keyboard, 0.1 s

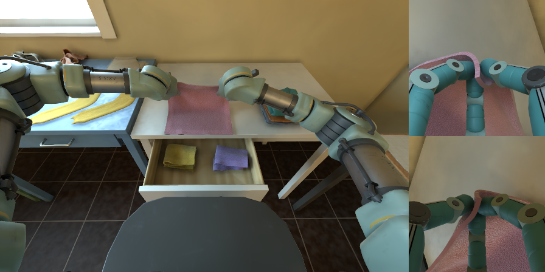R 93 380 592, 0 57 82, 0 82 -57, 3, tips 0 -12 145, 7 4 144, -6 4 143. L -138 380 594, 1 57 82, 0 -82 57, 2, tips 0 12 146, 6 -4 145, -5 -5 144. Base. Head 0 49. Camera 1295, 0 75 66, 100 0 0

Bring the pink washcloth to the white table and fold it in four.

R> f7 s3 x3 L> f7 s2 x2
